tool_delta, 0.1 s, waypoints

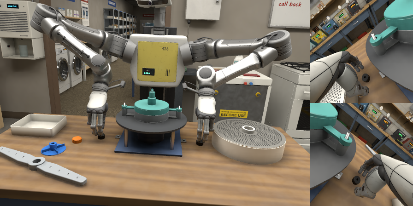R -200 388 835, 0 100 0, -6 0 -100, 43, tips 14 21 134, 26 81 136, 7 80 135, -11 44 72. L 190 385 810, 0 100 0, 6 0 100, 56, tips 13 -15 134, 26 -87 135, 7 -87 135, -11 -43 72. Base. Camera 1245, 1 31 95, 100 -4 0

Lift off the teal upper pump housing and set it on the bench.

R484503462500500500499t500500500i500500500m500501500r500500500 L504500459500500500501t500500500i500499500m500500500r500500500 B500500500
